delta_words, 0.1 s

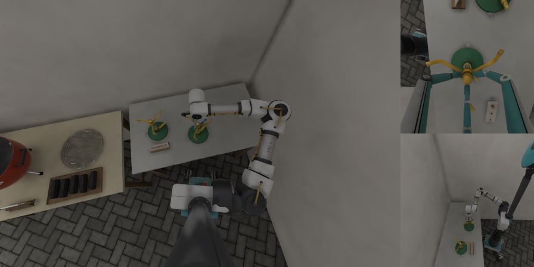R -19 840 393, 0 100 0, 26 0 97, 33, tips 0 -23 199, 20 12 199, -20 11 200. Base. Camera 1030, 0 93 36, 100 0 0

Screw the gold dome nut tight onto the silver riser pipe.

R right 0 ccw 34 open 2t500499500i500500500m500500500 B500500500
